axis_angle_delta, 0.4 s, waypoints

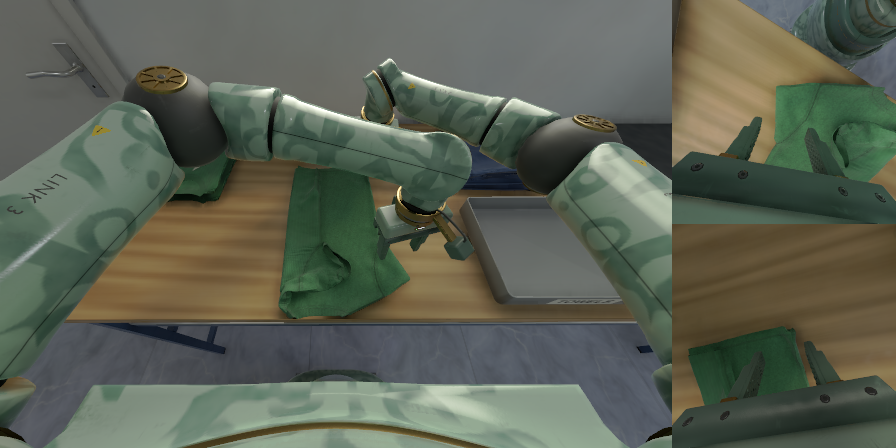R 657 -78 71, 25 6 -97, 0 -100 -6, 55. L 376 -124 76, -1 -1 -100, -26 97 -1, 60. Base. Head 0 55. Camera 158 0 473, 57 0 -82, 0 -100 0

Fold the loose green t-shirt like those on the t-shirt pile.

right position: 0.4 -0.8 -2.8; gripper: 4.8
left position: -1.2 -0.9 -3.2; rotation: 0.50 0.02 0.86 4.6; gripper: 5.2
base: 0.0 0.0 0.0
